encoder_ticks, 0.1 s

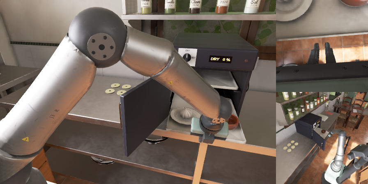R joints 66 36 9 96 30 38 -82, 419 -471 105, 45 0 -89, 0 -100 1, 13. Torso joints 540. Base. Camera -129 -383 570, 85 26 -46, 29 -96 -2
2798,2459,2150,3140,2386,2475,1118,13,540,0,0,2048

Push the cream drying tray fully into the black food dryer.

2786,2471,2150,3122,2386,2478,1132,13,540,0,0,2048
